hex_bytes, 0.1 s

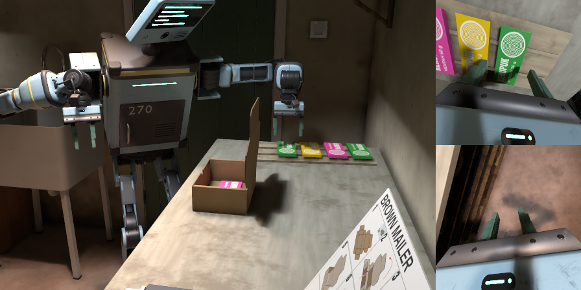R -419 410 1307, 14 91 -38, -93 -2 -37, 40. L 273 464 1640, 1 100 0, -99 1 12, 88. Base. Camera 556, 0 30 95, 100 0 0

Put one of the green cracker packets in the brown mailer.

800800800800800800A288027FE82D8157F87FD3AF800800800
